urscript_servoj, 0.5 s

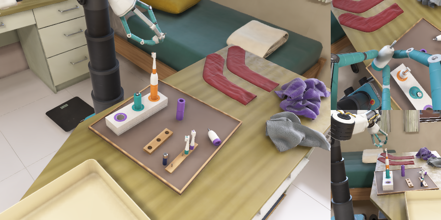R joints 51 56 -70 137 -124 58 -36, 354 7 265, 29 56 -78, 46 -79 -40, 27, tips 0 -22 199, 16 9 198, -15 10 198. Torso joints 533. Camera 961 -552 690, -52 53 -67, 69 73 4
servoj([0.8818, 0.9805, -1.2141, 2.3855, -2.1584, 1.0124, -0.6273])
rq_move(216)
set_thumb([0.000, -0.022, 0.199])
set_index([0.016, 0.009, 0.198])
set_middle([-0.015, 0.010, 0.198])
set_torso([0.533])

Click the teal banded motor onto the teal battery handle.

servoj([0.6984, 1.4051, -1.3301, 2.3032, -2.2008, 0.1992, -1.1657])
rq_move(238)
set_thumb([0.000, 0.000, 0.192])
set_index([0.001, -0.009, 0.191])
set_middle([0.000, -0.008, 0.191])
